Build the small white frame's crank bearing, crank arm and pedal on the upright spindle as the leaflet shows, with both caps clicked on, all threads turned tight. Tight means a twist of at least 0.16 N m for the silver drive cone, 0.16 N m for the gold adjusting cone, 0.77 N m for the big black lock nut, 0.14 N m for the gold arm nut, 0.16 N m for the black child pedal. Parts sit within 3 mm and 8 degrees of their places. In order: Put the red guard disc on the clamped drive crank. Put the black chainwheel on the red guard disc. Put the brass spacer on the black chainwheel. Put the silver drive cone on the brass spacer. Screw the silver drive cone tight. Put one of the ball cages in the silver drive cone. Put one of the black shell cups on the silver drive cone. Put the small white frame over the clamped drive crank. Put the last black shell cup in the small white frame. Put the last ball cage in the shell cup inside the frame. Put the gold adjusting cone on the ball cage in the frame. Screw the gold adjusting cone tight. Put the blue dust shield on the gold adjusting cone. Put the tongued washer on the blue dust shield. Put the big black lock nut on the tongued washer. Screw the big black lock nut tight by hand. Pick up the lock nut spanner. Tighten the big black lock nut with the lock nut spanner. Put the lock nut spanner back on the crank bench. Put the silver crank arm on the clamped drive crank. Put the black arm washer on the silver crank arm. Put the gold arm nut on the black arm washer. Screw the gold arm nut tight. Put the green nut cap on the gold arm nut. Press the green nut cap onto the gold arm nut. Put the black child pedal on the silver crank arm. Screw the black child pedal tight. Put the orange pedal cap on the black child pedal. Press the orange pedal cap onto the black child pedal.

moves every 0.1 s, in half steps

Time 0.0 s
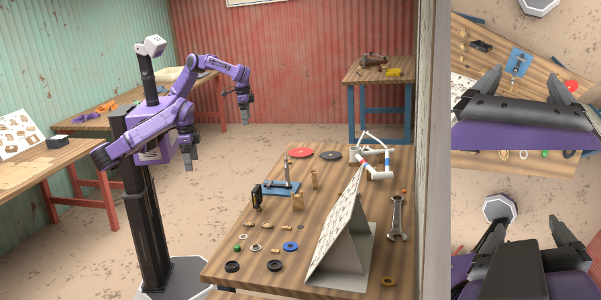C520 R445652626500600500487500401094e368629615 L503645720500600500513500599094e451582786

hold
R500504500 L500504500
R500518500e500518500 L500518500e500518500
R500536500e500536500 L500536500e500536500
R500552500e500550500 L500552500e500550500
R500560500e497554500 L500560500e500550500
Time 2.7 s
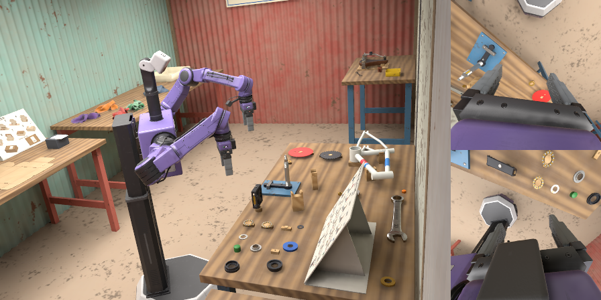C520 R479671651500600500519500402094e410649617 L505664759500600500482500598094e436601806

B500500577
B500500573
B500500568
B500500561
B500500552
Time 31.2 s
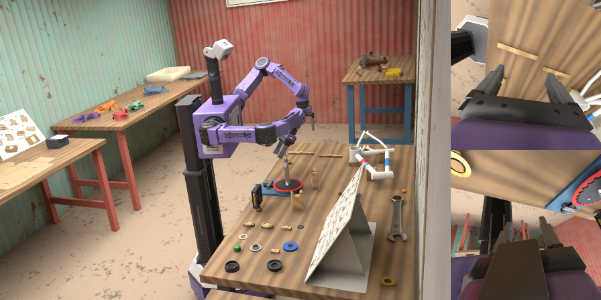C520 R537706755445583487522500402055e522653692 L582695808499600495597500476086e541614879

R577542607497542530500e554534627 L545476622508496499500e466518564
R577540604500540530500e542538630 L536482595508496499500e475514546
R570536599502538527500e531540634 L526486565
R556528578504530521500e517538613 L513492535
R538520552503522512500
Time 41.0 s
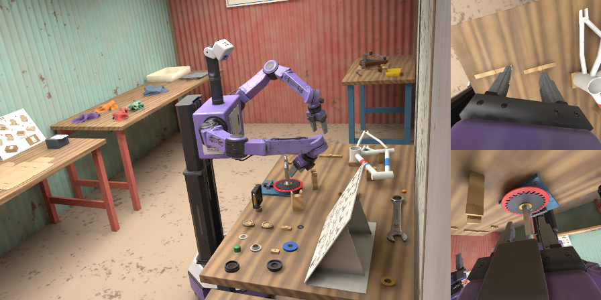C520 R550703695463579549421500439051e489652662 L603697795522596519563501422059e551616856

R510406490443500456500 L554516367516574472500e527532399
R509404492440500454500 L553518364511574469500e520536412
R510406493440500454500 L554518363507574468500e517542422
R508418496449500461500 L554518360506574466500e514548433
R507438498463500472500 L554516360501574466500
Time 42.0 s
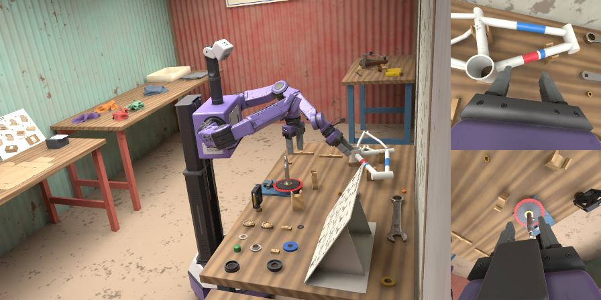C520 R553679694500600500421500439051e477640660 L626705730563571467453500411059e558640822

L528506413489546479500e499554472
L517502448491528486500
hold
L505498494
hold
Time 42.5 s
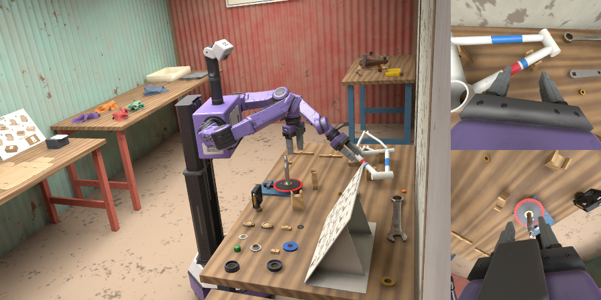C520 R553679694500600500421500439051e477640660 L629706721561564453439500421059e557647818

hold
hold
B500500498
B501500491
B503500482
B504500471
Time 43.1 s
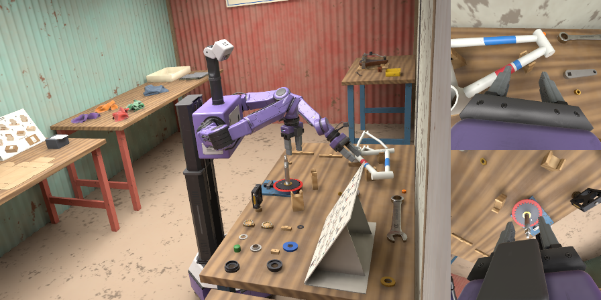C520 R550679690500600500419500442051e475640659 L627706715560564451437500423059e558647815

L500500497 B505500462
R498500496 L498500496500502500500 B506500454
R497500498 B507500447
B508500439
B509499433
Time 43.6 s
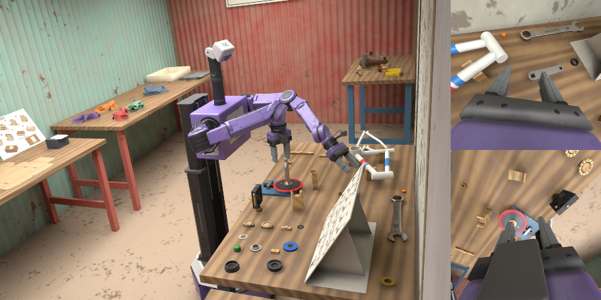C520 R532679673500600500409500459051e454640657 L612706682548564440422500437059e564648796

R498500499 L498500499 B510499427
B511499424
L498498499 B511499421
B511499419
B511499418
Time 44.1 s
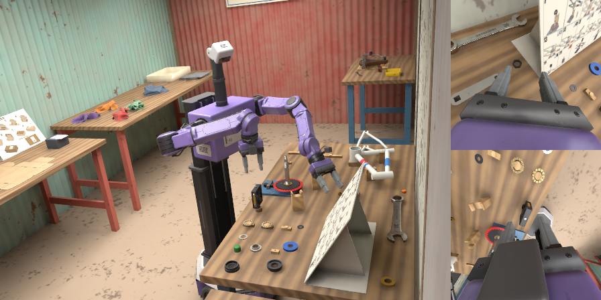C520 R500679654500600500401500487051e421640662 L579706640529564429407500462059e566648763

B511499418
B511499419
B511499422
B510499426
B509499431
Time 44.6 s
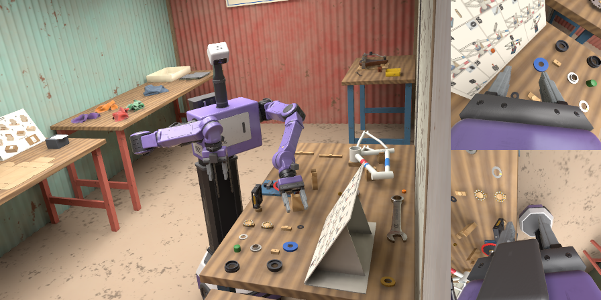C520 R463679646500600500401500516051e389640676 L536706609507564423400500490059e558648731

B509499437
B508499444
L502500501 B507499452
L503500502 B505500460
B504500468
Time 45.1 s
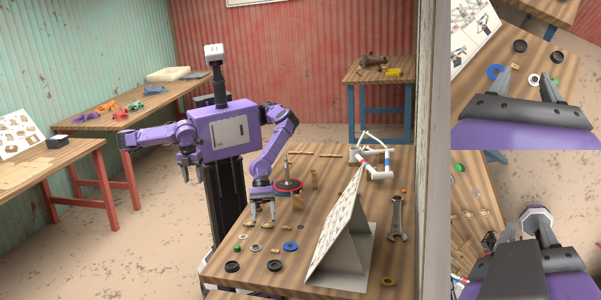C520 R441679646500600500405500533051e371640690 L506706597494564423400500508059e548647710

R503498502 B503500477
R504498501 L504500501 B502500487
R506500499 L506500499
hold
hold
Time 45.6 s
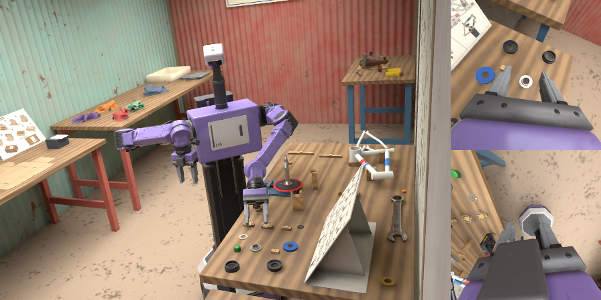C520 R436679646500600500407500537051e368640694 L499706595491564424401500512059e546647706

hold
hold
hold
hold
hold
L494524501
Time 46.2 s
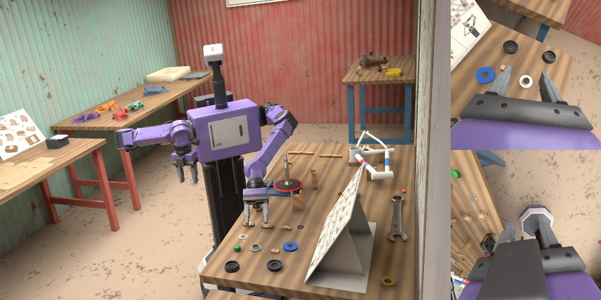C520 R436679646500600500407500537051e368640694 L499706595491564423401500512059e546647706

L487548500500502500500
L483568499
L481564498
L488544499
hold
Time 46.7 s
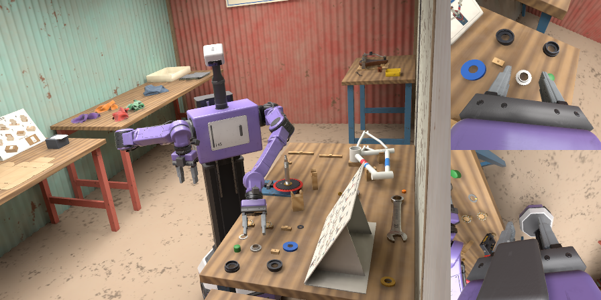C520 R436679646500600500407500537051e368640694 L496718595490564424401500513059e541654705

hold
hold
hold
L501504498
L499512494
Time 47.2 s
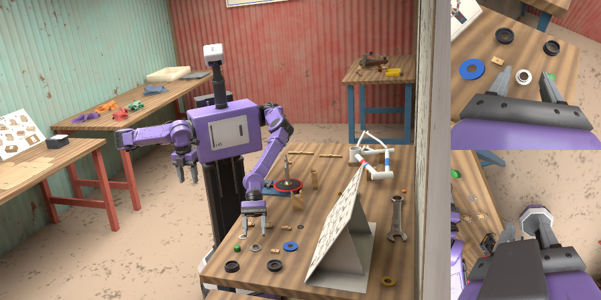C520 R436679646500600500407500537051e368640694 L496719595490564424401500513059e540655705

L500524490503502500500
L498532486
L499538482
L496538482
L499530484
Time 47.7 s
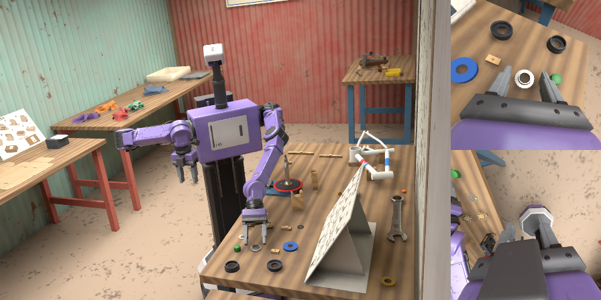C520 R436679646500600500407500537051e368640694 L495726591489565425401500514059e534664705

L500520490
L501510496
hold
hold
L500500500
L500500500500500500460
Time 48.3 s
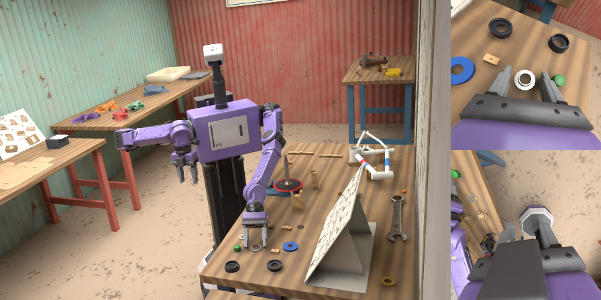C520 R436679646500600500407500537051e368640694 L495728590489565424401500514059e530668706

L500500500500500500460
L500500500500500500460
L500500500500500500490
L500500500500500500490
L500500500500500500490
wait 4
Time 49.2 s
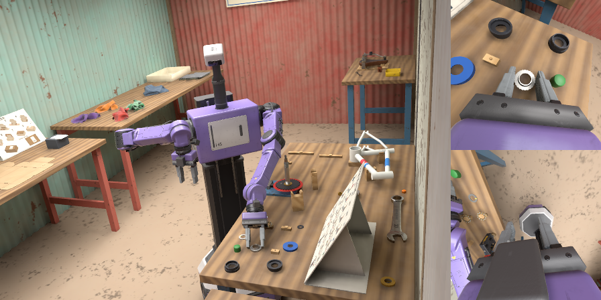C520 R436679646500600500407500537051e368640694 L495728590489565424401500514043e530668706

L502486501
L502472504500496500500
L512456517500482500500e534446491
Re500500500 L524452538500466500500e542426494
L543448563500442500500e544422496
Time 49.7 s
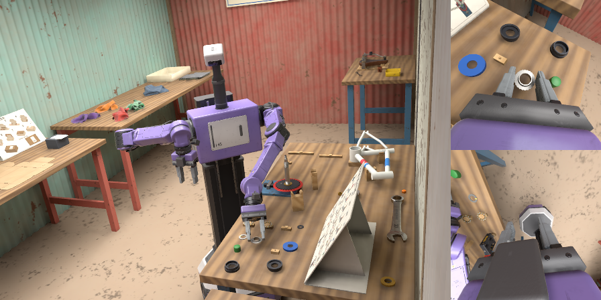C520 R436679646500600500407500537051e368640694 L498721594500565424400500500043e535659705

L557450584500420500500e528426503
L565450600500406500500e505438504
L567450607501400498500e488450506
L568452612501398498500e476460505
L564452617501398498500e471464505
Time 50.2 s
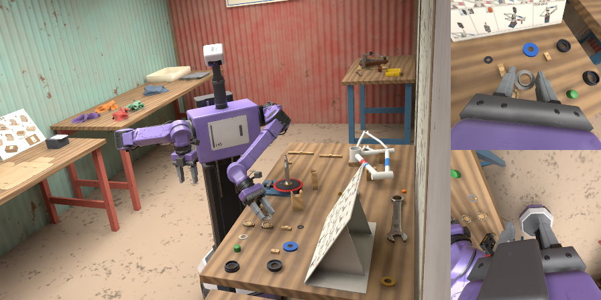C520 R436679646500600500407500537051e368640694 L513710617551565443426499432043e538645706

L560452619501398498500e465466506
L559450621503398500500e468464509
L555450623503398500500e473464509
L552450623503398500500
L549452623503398500500
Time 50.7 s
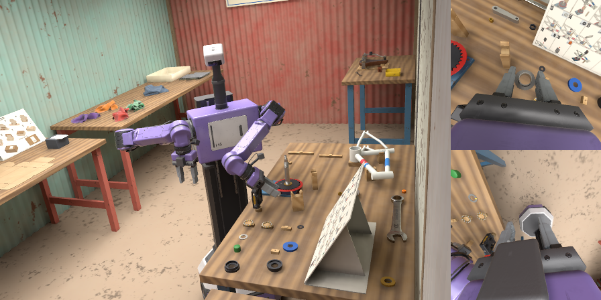C520 R436679646500600500407500537051e368640694 L526699645576565497497499400043e533635708

L546450624503396500500
L542450623503396500500
L539450620502396501500e507438528
L536452618502398501500e520436533
L534452617502398501500e531432539
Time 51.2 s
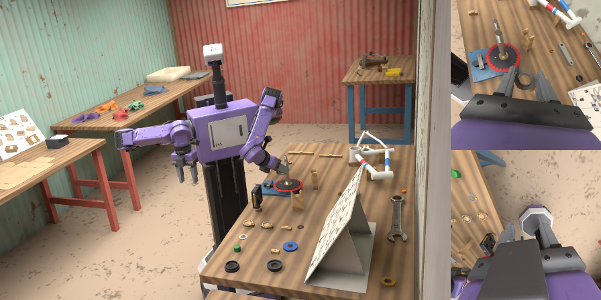C520 R436679646500600500407500537051e368640694 L536688673555565553570499429043e533620715

L532452613502400501500e535432547
L528452605502404501500e536432552
L520462583502422504500e528444549
L513472558500444503500
L506486532502468501500
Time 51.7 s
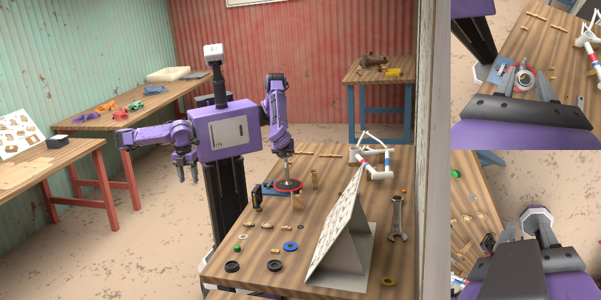C520 R436679647500600500407500537051e368640694 L541679693513565575599500483043e540606726

hold
hold
hold
hold
L503504520
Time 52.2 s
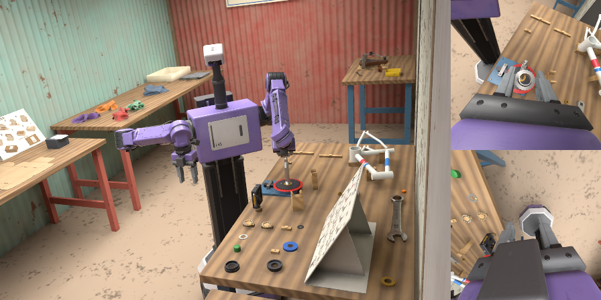C520 R436679646500600500407500537051e368640694 L541679693511565575599500486043e541605727

L505508539
L507510553
L506512555
L505514549
L506518542
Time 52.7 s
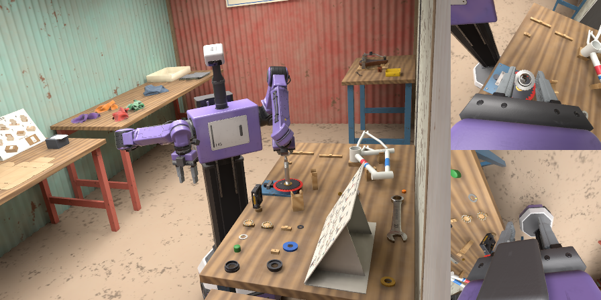C520 R436679647500600500407500537051e368640694 L542682705511565575599500486043e544600733

L503524525
L503530512
L500534503
L502536501
L500534500
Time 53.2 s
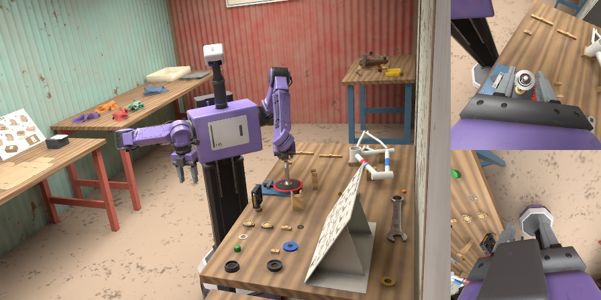C520 R436679646500600500407500537051e368640694 L543689707511565576599500486043e546601732

L500532500
L500540500
L500552500e514526475
L500568500
L500580500
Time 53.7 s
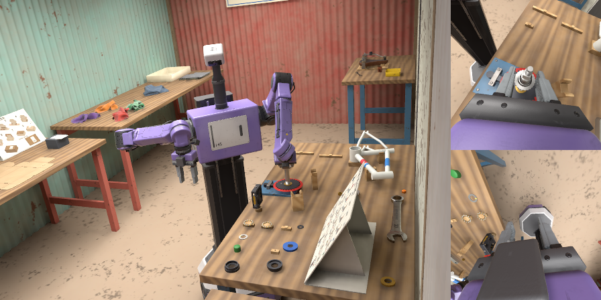C520 R436679646500600500407500537051e368640694 L543699707511564576599500486043e548607726

L500586500
L500584500
L500568500
L500548500
L500530500
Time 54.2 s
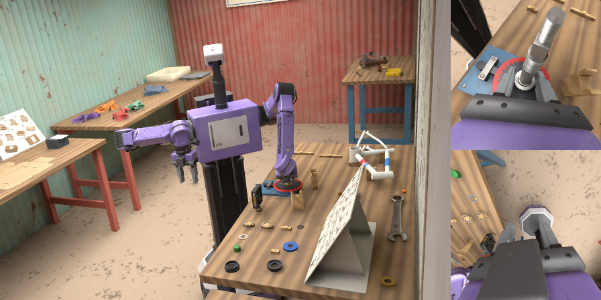C520 R436679646500600500407500537051e368640694 L543717707511564576599500486043e548617718

L500520500
L500512500
hold
hold
hold
L502502501500512500500
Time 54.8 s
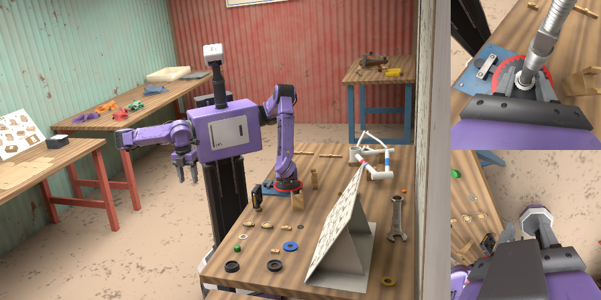C520 R436679647500600500407500537051e368640694 L543719707511565576599500486043e548618717

L503502500500528500500
L506502499500558500500
L506502499500582500500e458488503
L507502498500600500500
L506502495500606500500
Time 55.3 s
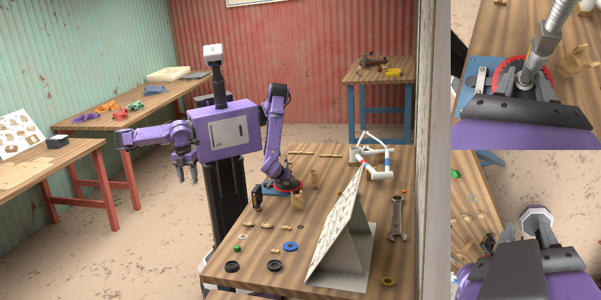C520 R436679647500600500407500537051e368640694 L544719707539565565586500449043e540616718

L506502495502608501500e464472518
L505502494502608501500e476470522
L503502492503606500500e485472523
L502502494503598500500e490474523
L499500494503576500500
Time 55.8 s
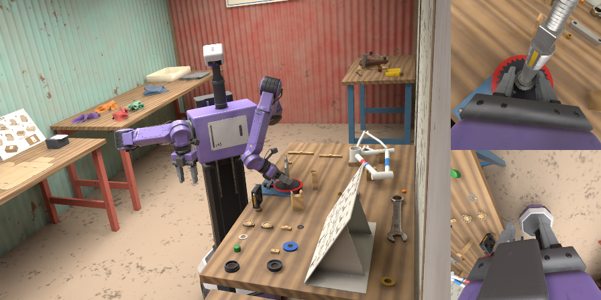C520 R436679647500600500407500537051e368640694 L545719705577564506509499400043e534609723

L500500497502552501500
L498500499502528501500
hold
hold
hold
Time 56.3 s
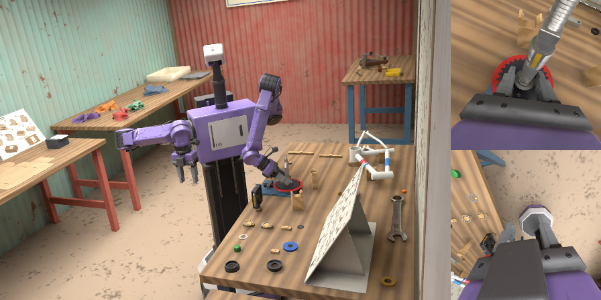C520 R436679646500600500407500537051e368640694 L545719705576564488485499401043e534607725

L499500502503500500510
hold
hold
hold
L502500501500492500500
